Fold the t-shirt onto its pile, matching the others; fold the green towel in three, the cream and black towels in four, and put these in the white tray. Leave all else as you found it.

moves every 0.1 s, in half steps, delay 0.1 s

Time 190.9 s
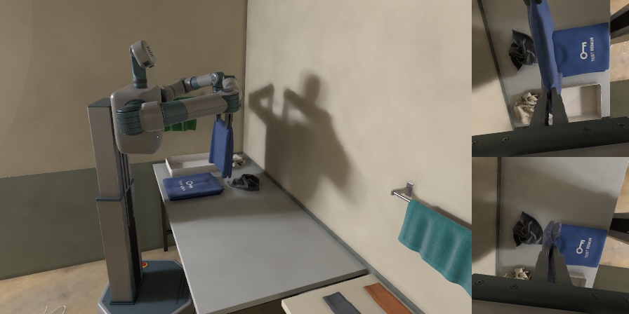C521 R494626685500600499406499467008e492568600 L477626728500600500406500466007e414579781

R511498486 L516498489500502500500 B498498507
R513498485500504500500 L520498488500504500500 B497498508
R517498482500504500500 L526498485500504500500 B497498509
R519496480500504498500 L528496485500506500500e533494492 B497498510
R521496480500506500500 L530496484500506500500 B496497511
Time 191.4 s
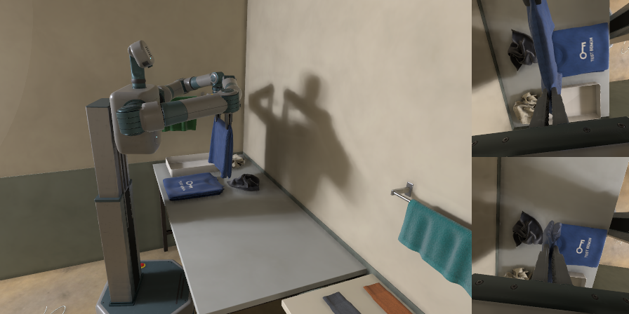C521 R493626685499600499406499466008e492568600 L476626728500600500406500466007e412579780

R524498477500506500500 L533496483500506498500 B495497512
R526498475500508500500 L535496481500506498500 B495497513
R528496474 L539496480502506498500 B495497515
R530498474500508498500 L543498478502508500500 B495496516
R534498473500508500500 L546498477500508500500 B495496516
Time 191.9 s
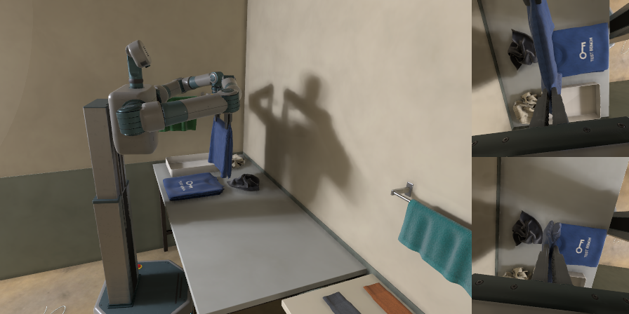C521 R493626685499600499406499466008e492568601 L475625729501600500406501465007e409578778

R537498469500510500500 L550498474500508500500 B495496517
R538498466500510500500 L552496474500510500500 B494496518
R538498466500510500500 L554498473500510500500 B493496519
R538496466500510498500 L554496473500510500500 B493496519
R540496466500510498500 L556496473502510498500 B493495520
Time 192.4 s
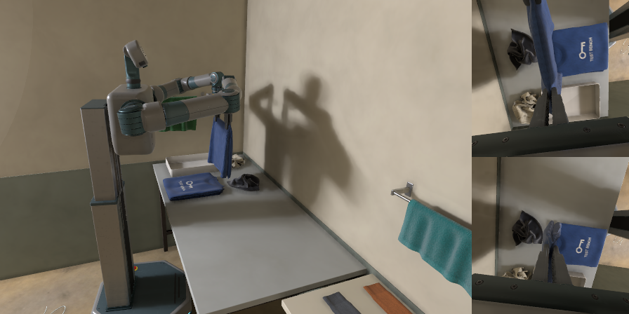C521 R493626686499600499406499466008e493569601 L475626729500600500406500465007e406578775

R544496463500510498500 L559496470502510498500 B493495521
R547498460500512500500 L563498470502510498500 B493495521
R547498460500512500500 L565498467500512500500e570494474 B493495522
R547498460500512500500 L567498469500512500500 B493495523
R547498460500512500500 L569496468500512500500 B492495523
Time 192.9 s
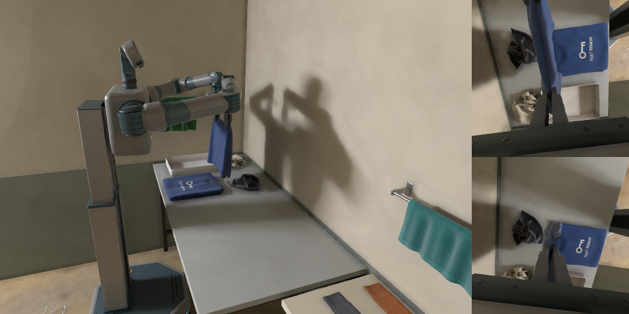C521 R493626686500600499406499466008e493569601 L475626729500600500406500465007e403578771

R549496460500512500500 L569496466500512498500 B492495523
R549496458500512500500 L569496464500512498500 B492494524
R551496458500512500500 L571496464502512498500 B492494524
R553498455500512500500 L573498466502512500500 B492494524
R555498455500514498500 L573498466502512500500 B492495524
